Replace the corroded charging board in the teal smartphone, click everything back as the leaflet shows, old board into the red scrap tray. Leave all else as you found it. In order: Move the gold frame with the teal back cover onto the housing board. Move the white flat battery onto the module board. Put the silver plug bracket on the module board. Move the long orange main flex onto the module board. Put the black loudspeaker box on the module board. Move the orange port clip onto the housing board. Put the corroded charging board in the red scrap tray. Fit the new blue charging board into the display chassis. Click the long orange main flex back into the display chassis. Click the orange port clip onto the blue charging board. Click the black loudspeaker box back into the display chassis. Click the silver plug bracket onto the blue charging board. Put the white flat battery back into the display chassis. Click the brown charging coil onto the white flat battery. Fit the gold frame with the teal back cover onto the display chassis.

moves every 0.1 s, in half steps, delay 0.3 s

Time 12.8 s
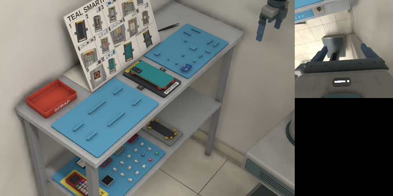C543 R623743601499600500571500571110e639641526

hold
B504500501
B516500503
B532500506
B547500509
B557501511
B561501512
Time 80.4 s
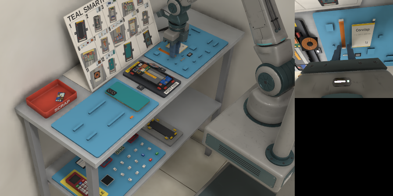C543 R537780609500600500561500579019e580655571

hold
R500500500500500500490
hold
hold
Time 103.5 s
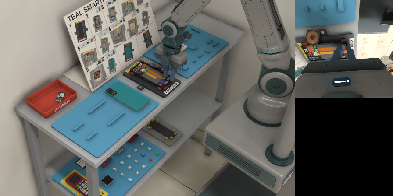C543 R531775568499600499579500439020e576646541

R500500500500500500480
hold
hold
hold
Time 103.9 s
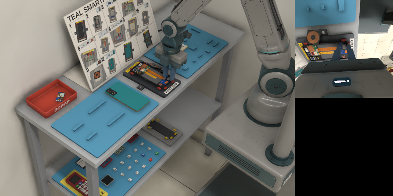C543 R531775568499600499579500439002e576646541

R500502500
R500506500
R500510500
R500514500
R500516500
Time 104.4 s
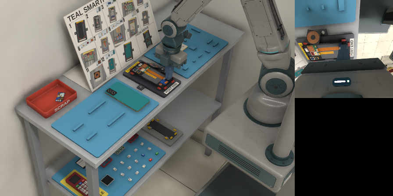C543 R531775568499600499579500439000e576646541

R500518500
R500520500
hold
R500516500
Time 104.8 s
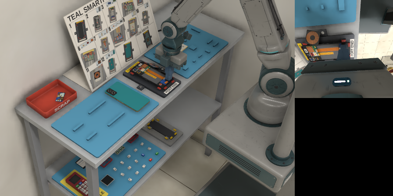C543 R531776568499600499579501439000e575647542

R500508500
R500504500
hold
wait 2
R500504500
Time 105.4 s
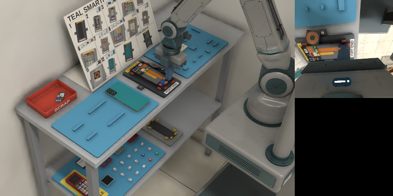C543 R531776568499600499579500439000e575647541

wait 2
R500496500
R500490502
R503486508
R509486517502500500510
R516486538502500500507
R523486559
R532490582500500500504
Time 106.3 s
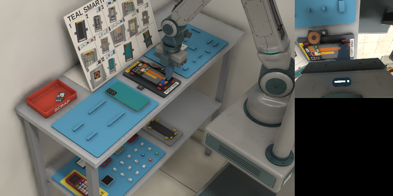C543 R531774570499600499579500439010e577646541

R536496594500500500509
R538508597
R536520592500502500500
R528528571
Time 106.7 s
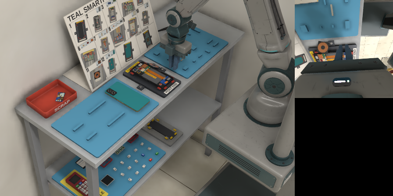C543 R537772585499600500579501439013e579646547

R519528546
R509522523
R503514510
R500506502
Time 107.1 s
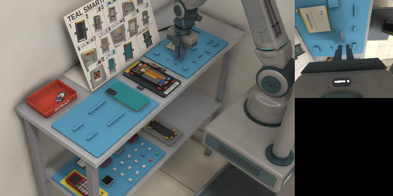C543 R543776599499600499578500438013e577649556

hold
hold
hold
hold
R500508500
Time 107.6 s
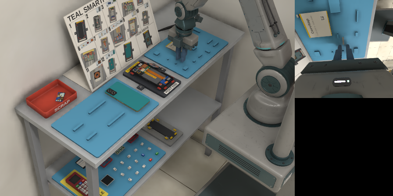C543 R543778600499600500578501438013e576650557

R500516500
R500516500
R500510502
hold
R500502500
hold
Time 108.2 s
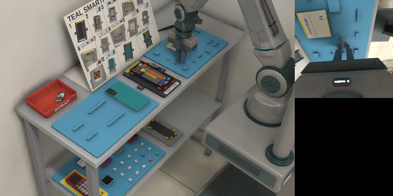C543 R543781601499600500578501438013e575652559

R500500500500500498487
hold
hold
hold
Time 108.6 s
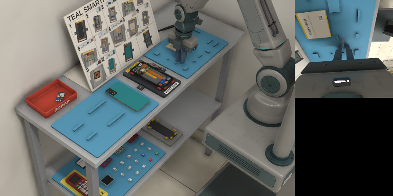C543 R544781601499600500578500438004e575652559

hold
R500496500
R500490500
R500484500
R499480496
